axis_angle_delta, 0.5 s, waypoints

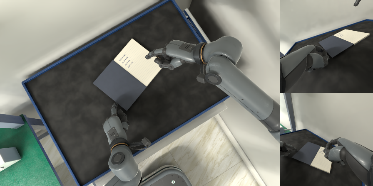R 655 -281 1098, -6 42 -91, 95 31 8, 0, tips 35 77 94, 29 110 121, 6 40 65, -13 38 60. L 585 -72 965, 12 -34 -93, -99 -15 -7, 0, tips 35 -78 94, 30 -110 121, 6 -40 65, -13 -38 59. Camera 508 -100 1926, 14 -8 -99, -52 -85 0

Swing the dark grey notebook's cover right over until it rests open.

right position: 0.0 0.1 0.0; thumb: 0.1 0.0 0.0; index: 0.0 0.0 0.0; middle: 0.0 0.0 0.1; ring: 0.0 -0.1 0.1
left position: -3.3 2.0 5.4; rotation: 0.94 0.35 0.02 4.3; thumb: 0.0 0.0 0.0; index: 0.0 0.0 0.0; middle: 0.0 0.0 0.0; ring: 0.0 0.0 0.0
